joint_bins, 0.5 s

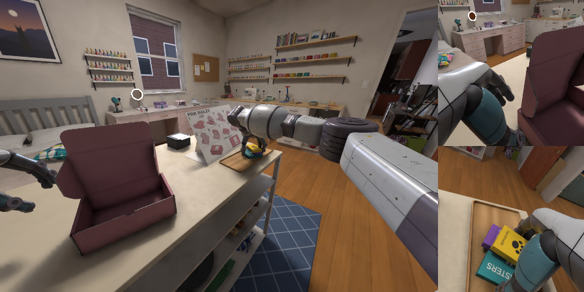R joints 135 49 -97 63 61 -104 111, 888 -598 826, 0 0 -100, -20 -98 0, 90, tips 21 4 154, 30 114 155, 6 115 154. L joints 127 70 -74 116 90 -51 46, 741 211 958, 1 -51 -86, -98 18 -12, 62, tips 22 -16 153, 30 -99 155, 6 -99 154. Torso joints 218. Base. Head -28 23. Camera 279 -44 1198, 81 -44 -39, -48 -88 0

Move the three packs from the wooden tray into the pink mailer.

140 129 125 131 130 121 122 160 128 128 128 128 128 128 128 128 128 128 128 128 128 128 128 128 133 128 128 128 128 128 128 128 128 128 127 128 128 128 128 128
